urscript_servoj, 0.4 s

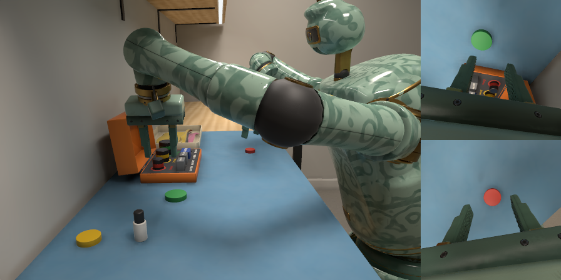R joints 149 45 -99 138 -108 110 -89, 438 -180 850, 17 -12 -98, -59 -81 -1, 60. L joints 132 44 -87 82 -109 118 -84, 641 228 903, 3 -26 -97, 100 7 1, 46. Torso joints 70. Base. Camera 467 865 1087, 10 -96 -24, -99 -10 -3
servoj([2.6058, 0.7858, -1.7216, 2.4139, -1.8804, 1.9159, -1.5519]) # right
rq_move(116) # right
servoj([2.3092, 0.7615, -1.5105, 1.4246, -1.8968, 2.0534, -1.4621]) # left
rq_move(149) # left
set_torso([0.070])
set_base([0.000, 0.000, 0.0000])

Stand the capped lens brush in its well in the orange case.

servoj([2.3840, 0.8711, -1.6436, 1.2795, -1.9458, 2.1518, -1.7837]) # left
set_base([0.000, 0.000, 0.0001])
